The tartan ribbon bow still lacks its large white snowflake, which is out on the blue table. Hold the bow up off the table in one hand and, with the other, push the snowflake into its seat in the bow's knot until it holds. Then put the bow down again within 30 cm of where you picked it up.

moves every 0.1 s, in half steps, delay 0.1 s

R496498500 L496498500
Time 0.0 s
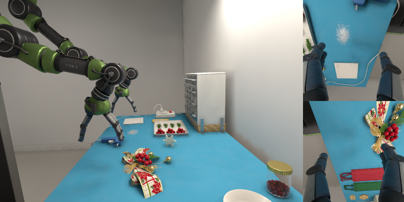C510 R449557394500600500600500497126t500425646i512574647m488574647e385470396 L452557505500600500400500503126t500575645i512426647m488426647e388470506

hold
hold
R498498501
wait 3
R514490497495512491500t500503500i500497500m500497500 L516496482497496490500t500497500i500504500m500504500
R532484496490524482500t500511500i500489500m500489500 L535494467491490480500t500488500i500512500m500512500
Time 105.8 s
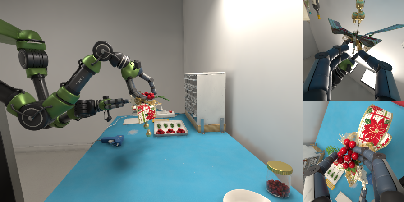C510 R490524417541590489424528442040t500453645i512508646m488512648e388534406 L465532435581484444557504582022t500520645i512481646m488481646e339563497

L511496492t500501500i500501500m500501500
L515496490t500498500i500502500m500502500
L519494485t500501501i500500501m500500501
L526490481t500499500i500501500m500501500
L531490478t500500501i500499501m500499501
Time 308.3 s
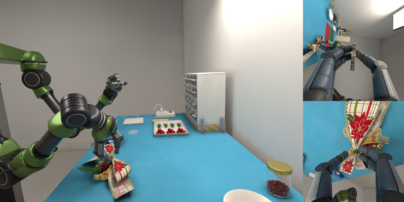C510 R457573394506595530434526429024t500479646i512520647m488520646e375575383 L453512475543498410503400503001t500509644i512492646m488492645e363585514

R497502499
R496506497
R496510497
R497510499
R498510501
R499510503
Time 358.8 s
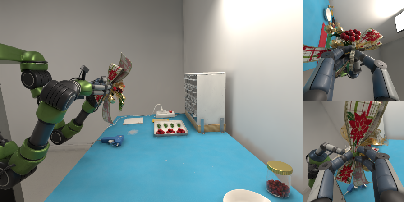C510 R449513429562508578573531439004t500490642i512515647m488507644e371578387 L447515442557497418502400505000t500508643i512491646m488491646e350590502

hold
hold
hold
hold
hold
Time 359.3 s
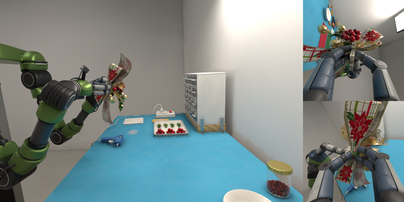C510 R449513430562508578573531439004t500490642i512515647m488507644e371578387 L446515442557497418502400505000t500508643i512491646m488491646e350590502

hold
hold
hold
hold
hold
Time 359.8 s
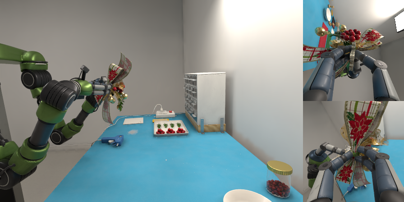C510 R449513430562508578573531439004t500490642i512515647m488507644e371578387 L446515442557497418502400505000t500508643i512491646m488491646e350590502

hold
hold
hold
hold
hold
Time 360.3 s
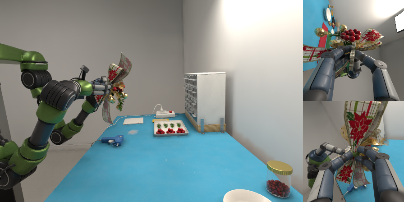C510 R449513430562508578573531439004t500490642i512515647m488507644e371578387 L446515442557497418502400505000t500508643i512491646m488491646e350590502

hold
hold
hold
hold
hold
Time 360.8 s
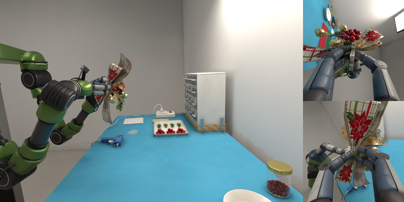C510 R449513430562508578573531439004t500490642i512515647m488507644e371578387 L446515442557497418502400505000t500508643i512491646m488491646e350590502

hold
hold
hold
hold
hold
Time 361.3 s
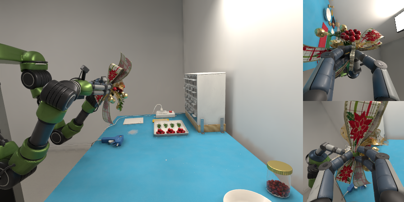C510 R449513430562508578573531439004t500490642i512515647m488507644e371578387 L446515442557497418502400505000t500508643i512491646m488491646e350590502

hold
hold
hold
hold
hold
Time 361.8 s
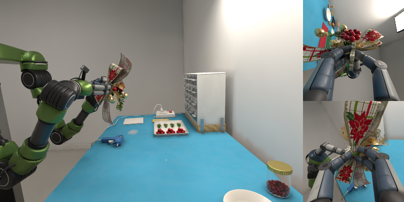C510 R449513430562508578573531439004t500490642i512515647m488507644e371578387 L446515442557497418502400505000t500508643i512491646m488491646e350590502

hold
hold
hold
hold
hold
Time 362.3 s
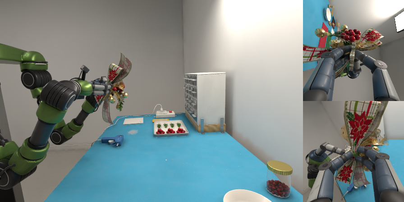C510 R449513430562508578573531439004t500490642i512515647m488507644e371578387 L446515442557497418502400505000t500508643i512491646m488491646e350590502

hold
hold
hold
hold
hold
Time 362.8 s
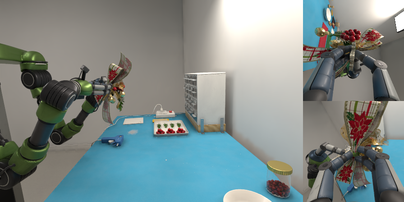C510 R449513430562508578573531439004t500490642i512515647m488507644e371578387 L446515442557497418502400505000t500508643i512491646m488491646e350590502

hold
hold
hold
hold
hold
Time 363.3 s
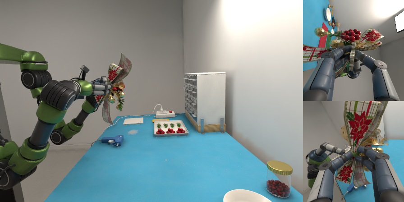C510 R449513430562508578573531439004t500490642i512515647m488507644e371578387 L446515442557497418502400505000t500508643i512491646m488491646e350590502

hold
hold
hold
hold
hold
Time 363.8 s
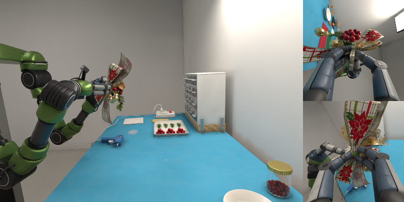C510 R449513430562508578573531439004t500490642i512515647m488507644e371578387 L446515442557497418502400505000t500508643i512491646m488491646e350590502

hold
hold
hold
hold
hold
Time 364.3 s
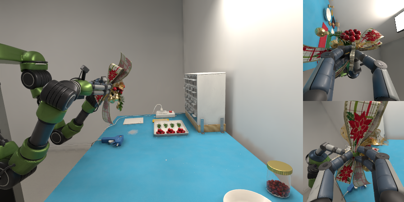C510 R449513430562508578573531439004t500490642i512515647m488507644e371578387 L446515442557497418502400505000t500508643i512491646m488491646e350590502

hold
hold
hold
hold
hold
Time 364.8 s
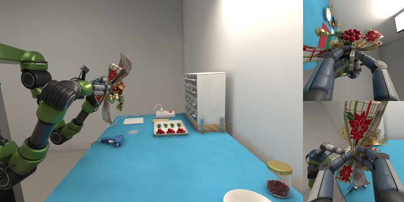C510 R449513430562508578573531439004t500490642i512515647m488507644e371578387 L446515442557497418502400505000t500508643i512491646m488491646e350590502

hold
hold
hold
hold
hold
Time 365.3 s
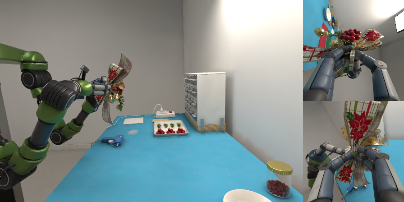C510 R449513430562508578573531439004t500490642i512515647m488507644e371578387 L446515442557497418502400505000t500508643i512491646m488491646e350590502

hold
hold
hold
hold
hold
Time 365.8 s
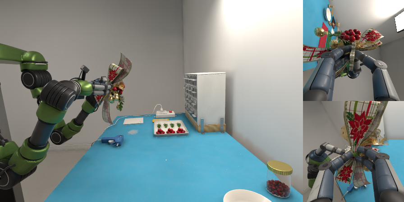C510 R449513430562508578573531439004t500490642i512515647m488507644e371578387 L446515442557497418502400505000t500508643i512491646m488491646e350590502

hold
hold
hold
hold
hold
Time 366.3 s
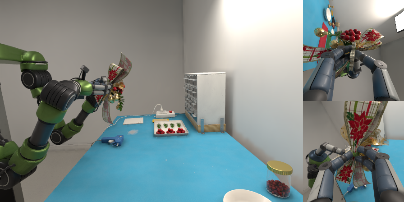C510 R449513430562508578573531439004t500490642i512515647m488507644e371578387 L446515442557497418502400505000t500508643i512491646m488491646e350590502

hold
Ri500480491m500488494
hold
hold
hold
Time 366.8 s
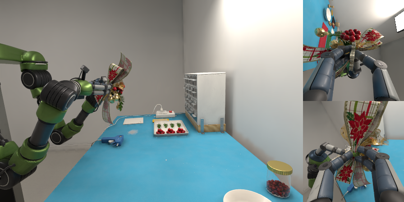C510 R449513430562508578573531439004t500490642i512515647m488507644e371578387 L446515442557497418502400505000t500508643i512491646m488491646e350590502

hold
hold
hold
hold
hold
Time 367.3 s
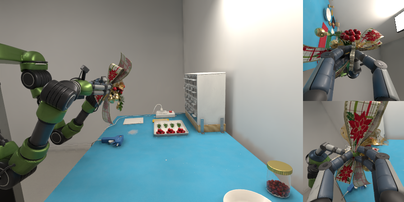C510 R449513430562508578573531439004t500490642i512516647m488507644e371578387 L446515442557497418502400505000t500508643i512491646m488491646e350590502

hold
hold
hold
hold
hold
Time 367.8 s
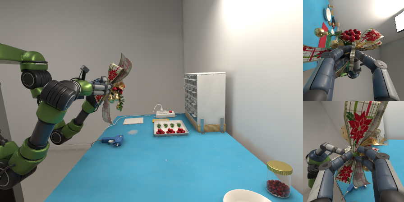C510 R449513430562508578573531439004t500490642i512516647m488507644e371578387 L446515442557497418502400505000t500508643i512491646m488491646e350590502

hold
hold
hold
hold
hold
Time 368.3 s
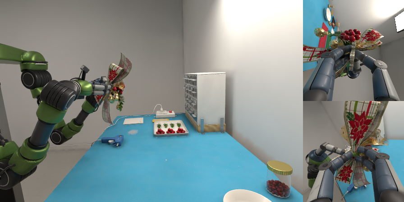C510 R449513430562508578573531439004t500491642i512516647m488507644e371578387 L446515442557497418502400505000t500508643i512491646m488491646e350590502

hold
hold
hold
hold
hold
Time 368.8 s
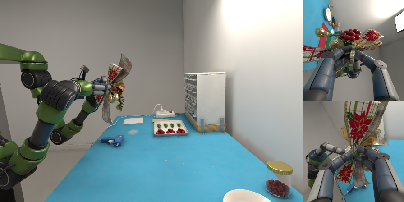C510 R449513430562508578573531439004t500491642i512516647m488507644e371578387 L446515442557497418502400505000t500508643i512491646m488491646e350590502

hold
hold
hold
hold
hold
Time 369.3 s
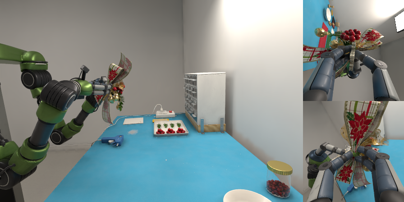C510 R449513430562508578573531439004t500491642i512516647m488507644e371578387 L446515442557497418502400505000t500508643i512491646m488491646e350590502

hold
hold
hold
hold
hold
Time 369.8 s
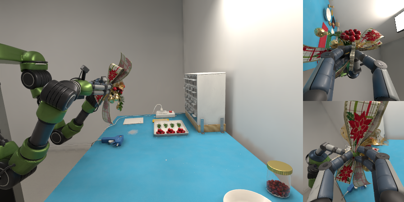C510 R449513430562508578573531439004t500491642i512516647m488507644e371578387 L446515442557497418502400505000t500508643i512491646m488491646e350590502

hold
hold
hold
hold
hold
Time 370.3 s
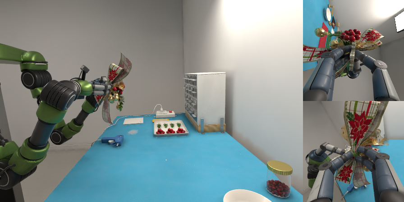C510 R449513430562508578573531439004t500491642i512516647m488507644e371578387 L446515442557497418502400505000t500508643i512491646m488491646e350590502

hold
hold
hold
hold
hold
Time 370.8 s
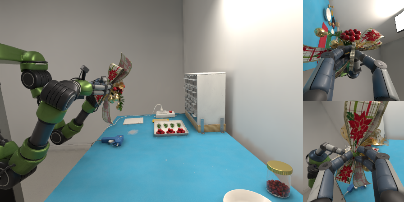C510 R449513430562508578573531439004t500491642i512516647m488507644e371578387 L446515442557497418502400505000t500508643i512491646m488491646e350590502

hold
hold
hold
hold
hold
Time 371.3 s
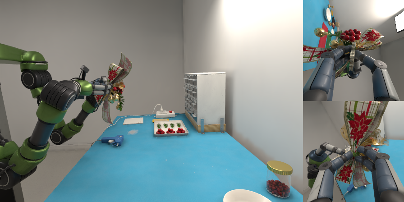C510 R449513430562508578573531439004t500491642i512516647m488507644e371578387 L446515442557497418502400505000t500508643i512491646m488491646e350590502

hold
hold
hold
hold
hold
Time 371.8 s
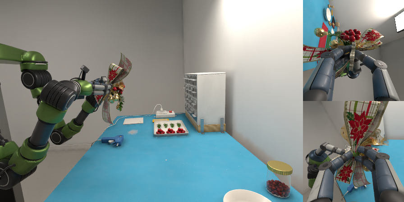C510 R449513430562508578573531439004t500491642i512516647m488507644e371578387 L446515442557497418502400505000t500508643i512491646m488491646e350590502

hold
hold
hold
hold
hold
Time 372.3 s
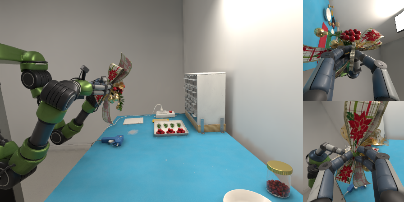C510 R449513430562508578573531439004t500491642i512516647m488507644e371578387 L446515442557497418502400505000t500508643i512491646m488491646e350590502

hold
hold
hold
hold
hold
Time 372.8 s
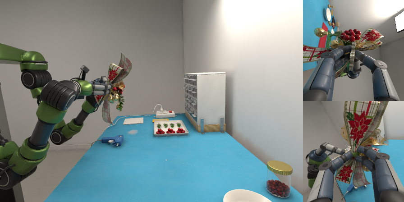C510 R449513430562508578573531439004t500491642i512516647m488507644e371578387 L446515442557497418502400505000t500508643i512491646m488491646e350590502

hold
hold
hold
hold
hold
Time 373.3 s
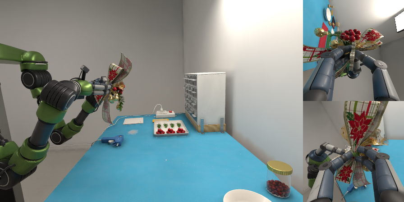C510 R449513430562508578573531439004t500491642i512516647m488507644e371578387 L446515442557497418502400505000t500508643i512491646m488491646e350590502

hold
hold
hold
hold
hold
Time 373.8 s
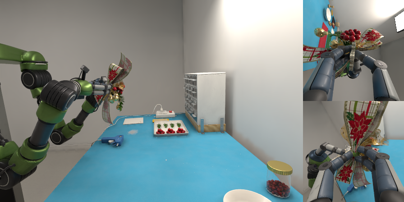C510 R449513430562508578573531439004t500491642i512516647m488507644e371578387 L446515442557497418502400505000t500508643i512491646m488491646e350590502

hold
hold
hold
hold
hold
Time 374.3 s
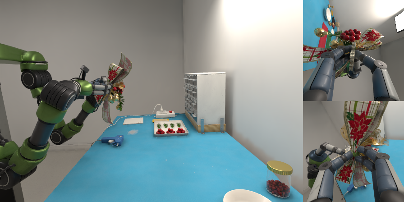C510 R449513430562508578573531439004t500491642i512516647m488507644e371578387 L446515442557497418502400505000t500508643i512491646m488491646e350590502

hold
hold
hold
hold
hold
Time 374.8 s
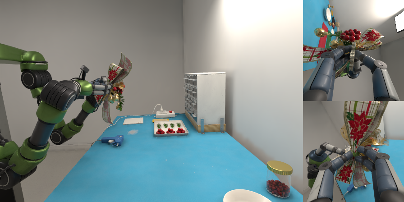C510 R449513430562508578573531439004t500491642i512516647m488507644e371578387 L446515442557497418502400505000t500508643i512491646m488491646e350590502

hold
L498498501499502498500
L500498500497506499500
L501498502497508499500
L501500502497508499500
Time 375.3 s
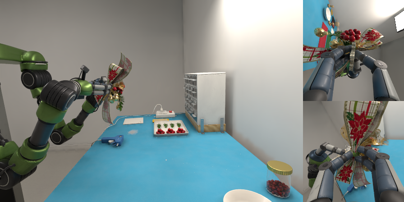C510 R449513430562508578573531439004t500491642i512516647m488507644e371578387 L446515442556497417502400505000t500508643i512491646m488491646e351590502

L501500502498506501500
L498498501498504501500
L498498501
hold
hold
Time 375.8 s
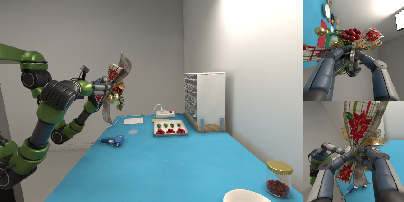C510 R449513430562508578573531439004t500490642i512516647m488507644e371579387 L447515442553496415503400506000t500508643i512491646m488491646e352590502

hold
hold
R498498501
hold
hold
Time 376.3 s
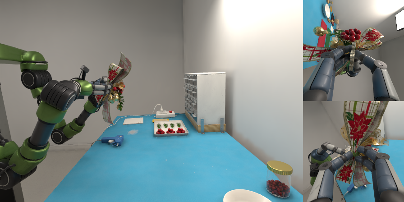C510 R449513430562508578573531439004t500490642i512516647m488507644e371579387 L447515442553496415503400506000t500508643i512491646m488491646e352590502

hold
hold
hold
hold
hold
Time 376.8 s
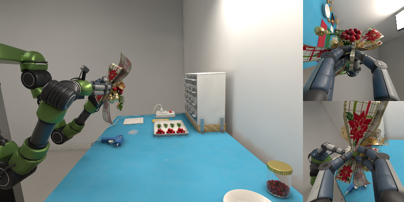C510 R449513430562508578573531439004t500490642i512516647m488507644e371578387 L447515442553496415503400506000t500508643i512491646m488491646e352590502

hold
hold
hold
hold
hold
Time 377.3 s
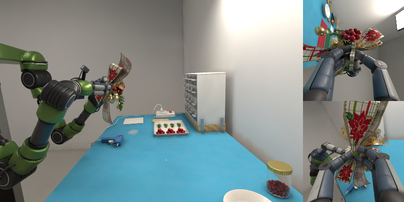C510 R449513430562508578573531439004t500490642i512516647m488507644e371578387 L447515442553496415503400506000t500508643i512491646m488491646e352590502

hold
hold
hold
hold
hold
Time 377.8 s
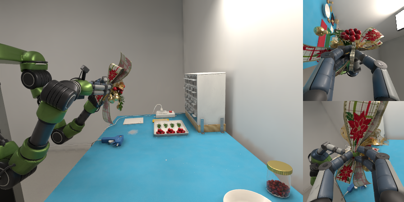C510 R449513430562508578573531439004t500490642i512516647m488507644e371578387 L447515442553496415503400506000t500508643i512491646m488491646e352590502

hold
hold
hold
hold
hold
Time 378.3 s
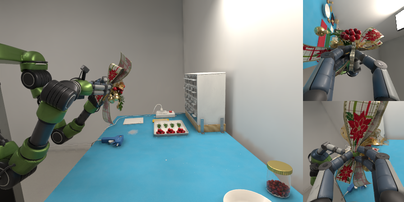C510 R449513430562508578573531439004t500490642i512516647m488507644e371578387 L447515442553496415503400506000t500508643i512491646m488491646e352590502

hold
hold
hold
hold
hold
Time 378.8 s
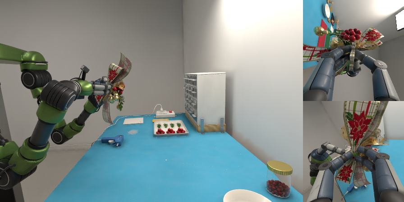C510 R449513430562508578573531439004t500490642i512516647m488507644e371578387 L447515442553496415503400506000t500508643i512491646m488491646e352590502

hold
hold
hold
hold
hold
